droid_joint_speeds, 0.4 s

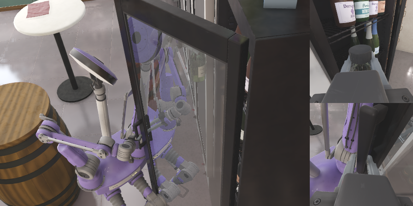R joints -36 -32 88 52 89 -101, 44 117 949, -57 65 -50, 75 66 0, 25. L joints 115 13 33 93 113 -88, 149 502 1391, 98 4 -18, 5 -100 1, 32. Torso joints 103. Camera 1251 -474 2464, -62 38 -69, 60 79 -11

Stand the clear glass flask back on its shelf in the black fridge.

[0.00, 0.00, 0.00, 0.00, 0.00, 0.00, 0.98, -0.52, 0.06, -0.05, -0.01, 0.00, -0.12, 1.00, 0.000]
